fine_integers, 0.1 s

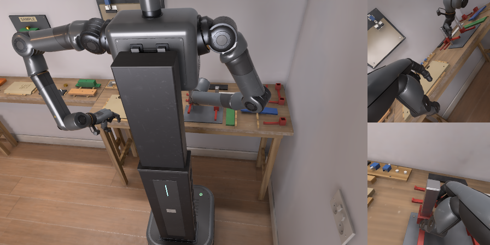R 402 -67 876, 5 42 -91, 96 -28 -7, 14, tips 16 23 123, 25 62 125, 6 45 63, -14 43 56. L 102 304 943, 30 -7 -95, -86 41 -30, 32, tips 17 -13 123, 26 -79 125, 6 -44 75, -13 -40 67. Base. Camera -735 -212 1772, 72 13 -68, 11 -99 -7
40227,-6739,87570,-22525,-16543,-4266,1392,1645,2290,12348,2485,6204,12517,560,4460,6346,-1358,4308,5622,10211,30365,94287,-15594,24548,-3318,3172,1670,-1335,12337,2650,-7932,12480,560,-4382,7505,-1309,-4011,6671,0,0,0

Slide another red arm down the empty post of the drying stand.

40260,-6763,85082,-22544,-16521,-4274,11,2139,4825,11562,2285,3802,11507,560,4462,6336,-1350,4317,5624,10246,30365,94295,-15593,24549,-3317,3173,1662,-1323,12383,2654,-7977,12483,560,-4383,7516,-1329,-4011,6614,5,-2,0
